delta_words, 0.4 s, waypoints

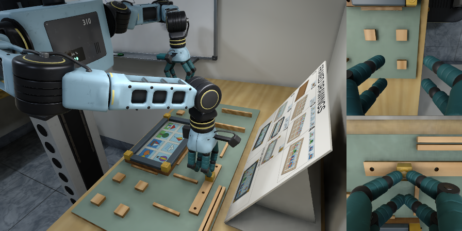R 45 441 462, 0 100 0, -46 0 -89, 4, tips 18 -10 132, 19 10 132, -19 5 130, -19 -6 130. L -1 345 867, 0 100 0, -88 0 47, 50, tips 19 33 131, 19 -33 131, -19 -33 131, -19 33 131. Base. Camera 492, -4 50 86, 100 9 0

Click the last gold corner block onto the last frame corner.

R left 1 up 17 away 14 tipaway 0 close 4t500511495i500483492m500488494r500512494 L right 1 near 1 open 1t500500500i500500501m500500500r500500500 B500500500
